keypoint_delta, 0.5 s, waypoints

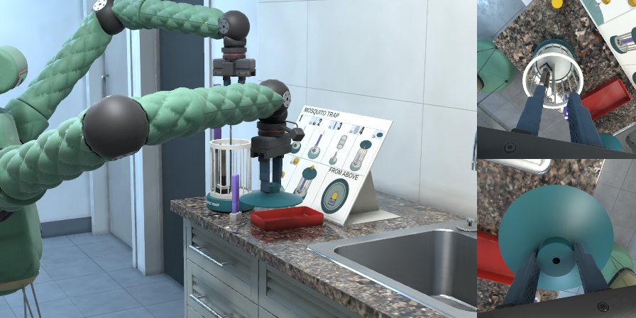R 77 387 1753, 0 100 1, -56 0 -83, 41. L -11 226 2090, 1 100 0, 92 -1 -40, 28. Base. Camera 524, 0 18 98, 100 0 0

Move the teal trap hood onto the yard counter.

R507590482494500491505499507 L501515498498500501498499500 B500500500
